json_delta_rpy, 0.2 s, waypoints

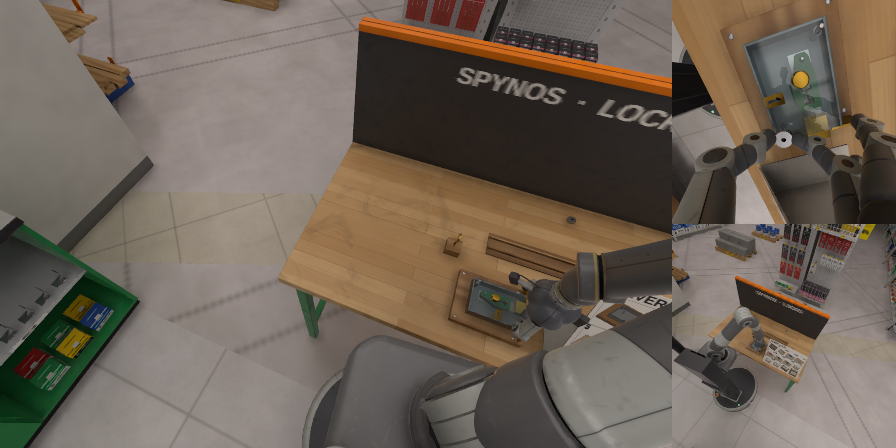R 361 -210 926, 0 0 -100, 90 -43 0, 19, tips 0 -22 176, 30 95 176, 0 20 177, -30 104 173. Base. Head 17 58. Camera 7 177 1735, 51 16 -84, 29 -96 0

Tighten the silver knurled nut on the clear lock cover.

{"arm": {"position": {"x": -0.6, "y": -0.4, "z": -0.2}, "rotation": {"roll": 0.0, "pitch": 0.0, "yaw": -26.0}, "grip": 0.03, "thumb": {"thumb_x": 0.0, "thumb_y": 2.0, "thumb_z": -0.5}, "index": {"index_x": 0.0, "index_y": -0.8, "index_z": 0.5}, "middle": {"middle_x": 0.0, "middle_y": -3.5, "middle_z": -1.5}, "ring": {"ring_x": 0.0, "ring_y": 0.3, "ring_z": -0.1}}}
